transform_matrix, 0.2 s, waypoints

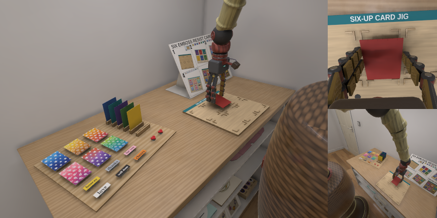R 548 -358 56, 0 0 -100, -5 -100 0, 76. Base. Camera 118 435 489, 61 -62 -49, -73 -68 -5
matrix: 0.999 -0.047 0.004 0.548 -0.047 -0.999 -0.001 -0.358 0.004 0.001 -1.000 0.056; gripper: 0.076
base: 0.000 0.000 0.000

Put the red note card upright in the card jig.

matrix: 0.999 -0.047 0.004 0.551 -0.047 -0.999 0.000 -0.357 0.004 0.000 -1.000 0.045; gripper: 0.073
